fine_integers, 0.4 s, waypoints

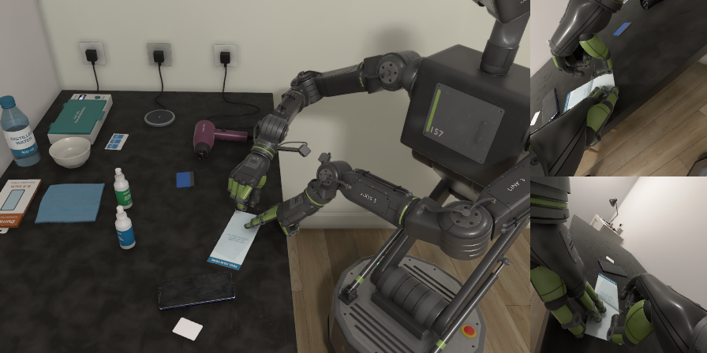R 494 -284 45, 35 15 -93, 86 35 38, 16, tips 17 25 106, 17 68 108, 6 44 74, -10 41 66, -22 39 59. L 412 -190 -13, -12 7 -99, -71 69 14, 39, tips 55 -104 74, 27 -151 87, 6 -165 84, -10 -38 59, -24 -37 55. Camera 1026 374 811, -53 -59 -61, -76 65 3
49401,-28424,4467,16158,23983,4747,1616,1714,2499,10633,1704,6844,10779,584,4387,7375,-979,4055,6574,-2157,3940,5904,41154,-19017,-1299,11987,-28043,-1726,3894,5512,-10386,7407,2694,-15053,8726,623,-16508,8431,-966,-3778,5852,-2355,-3694,5471

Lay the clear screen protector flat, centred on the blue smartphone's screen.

50480,-28074,2949,16236,23647,5035,1605,1715,2474,10615,1725,6859,10757,579,4353,7331,-982,4058,6550,-2136,3941,5907,40836,-18384,-2767,11931,-27557,-3209,2369,5545,-10374,7457,2692,-14351,9714,460,-15336,10172,-960,-3771,5877,-2372,-3624,5532
